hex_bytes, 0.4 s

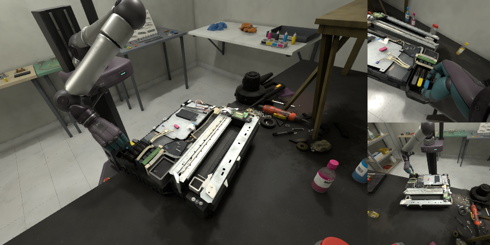R -264 466 476, 24 96 17, 74 -6 -67, 20, tips 15 23 124, 15 71 126, 6 43 74, -10 40 66, -22 39 59. Base. Camera 583, -7 63 78, 99 11 0

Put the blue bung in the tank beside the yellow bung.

7F47FF824814858807CB3800800800800800800800800800800800800800800800800800800
